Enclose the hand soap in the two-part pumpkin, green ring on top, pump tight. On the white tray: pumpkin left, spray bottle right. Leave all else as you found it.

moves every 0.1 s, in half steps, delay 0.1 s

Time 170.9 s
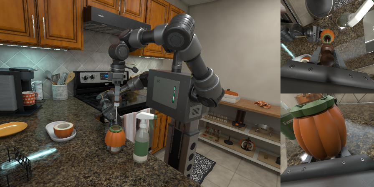C513 R476616422517536408402500482058e434587542 L475550424500600500515500401041e534474400

hold
hold
hold
hold
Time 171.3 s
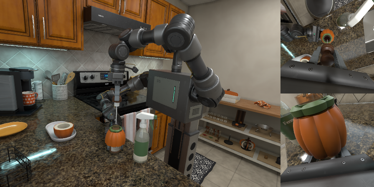C513 R476616422517536408402500482057e434587542 L475550424500600500515500401041e534474400

L500510500
L500526500
L501552498
L499572497
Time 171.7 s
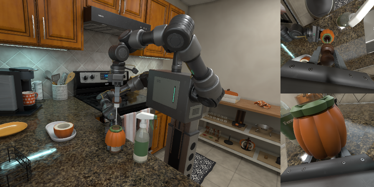C513 R476616422517536408402500482057e434587542 L475553424500600500515500401041e533476399

L499586497e475544474
L500584500
L502570501
L502552501
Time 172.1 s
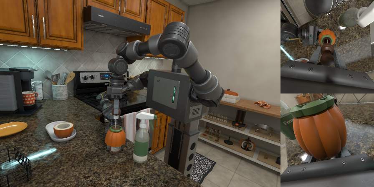C513 R476616422517536408402500482057e434587542 L475568424500600500515500401041e528484394

L501532498
L500518500
L500508500
hold
